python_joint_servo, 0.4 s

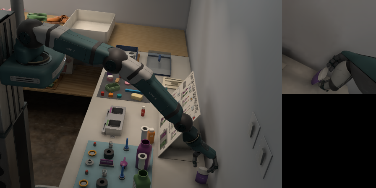R joints 12 91 40 11 3, 794 -138 90, 2 3 -100, 97 -25 1, 46, tips 15 14 124, 21 80 126, 3 71 125. Torso joints 839. Base. Camera 500 -1185 1026, 0 86 -51, 99 6 10
arm.servo_j([0.209, 1.585, 0.701, 0.196, 0.056])
arm.gripper.move(0.046)
arm.move_thumb(0.015, 0.014, 0.124)
arm.move_index(0.021, 0.080, 0.126)
arm.move_middle(0.003, 0.071, 0.125)
torso.move(0.839)
base.move(0.000, 0.000, 0.000)

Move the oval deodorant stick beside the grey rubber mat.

arm.servo_j([0.205, 1.689, 0.541, 0.268, 0.049])
arm.gripper.move(0.031)
arm.move_thumb(0.015, 0.021, 0.124)
arm.move_index(0.021, 0.071, 0.126)
arm.move_middle(0.004, 0.062, 0.125)
base.move(0.000, 0.000, 0.001)
